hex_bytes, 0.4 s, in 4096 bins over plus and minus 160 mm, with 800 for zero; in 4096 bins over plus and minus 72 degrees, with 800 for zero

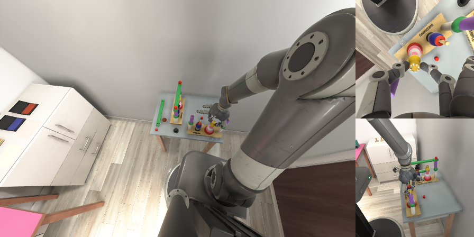R 244 708 361, 0 100 0, -64 0 77, 25, tips 0 -25 176, 30 124 158, 0 23 178, -30 124 157. Camera 871, 0 88 48, 100 0 0

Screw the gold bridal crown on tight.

8018007F88037FCCF4F538008B37BA80075F87F8006FF79C80076887E
